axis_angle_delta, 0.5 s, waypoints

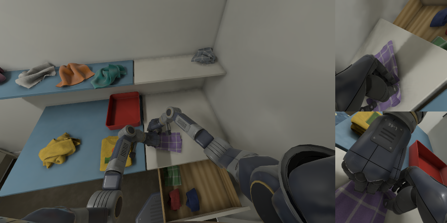R 524 -7 790, 0 0 -100, 18 98 0, 25, tips 15 26 125, 21 67 125, 4 67 125, -13 67 122, -27 69 109. L 446 4 777, 16 -9 -98, 17 98 -6, 0, tips 13 -33 124, 17 -47 124, 4 -46 125, -12 -47 122, -27 -49 109. Base. Head -10 52. Camera 113 -18 1549, 60 -10 -79, -17 -98 0

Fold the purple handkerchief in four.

right position: 0.9 -0.7 3.0; rotation: 0.08 0.27 -0.96 4.5; gripper: 2.6; thumb: 0.0 0.0 0.0; index: 0.0 0.0 0.0; middle: 0.0 0.1 0.0; ring: 0.0 0.0 0.0; little: 0.0 0.0 0.0
left position: 0.1 -0.1 0.0; thumb: 0.4 -1.9 -0.6; index: 0.2 1.1 -0.5; middle: 0.1 0.6 -0.3; ring: 0.0 0.0 0.0; little: 0.0 0.0 0.0
base: 0.0 0.0 0.0
head: 0.1 -0.2
